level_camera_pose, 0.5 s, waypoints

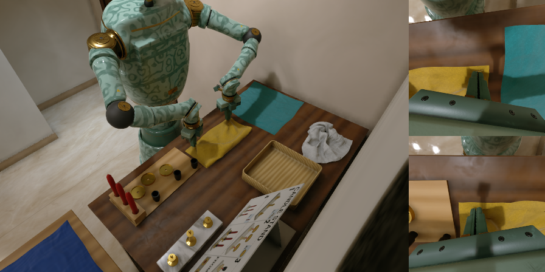R -70 868 792, 0 100 1, 48 -1 88, 1. L 99 867 969, 0 100 0, 88 0 47, 2. Base. Camera 897, -2 72 69, 100 2 0
R482717448500600501548499588001 L525717492500600500588500547002 B500500500

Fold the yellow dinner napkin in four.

R480720450500600501548499588018 L522720494500600501588499547018
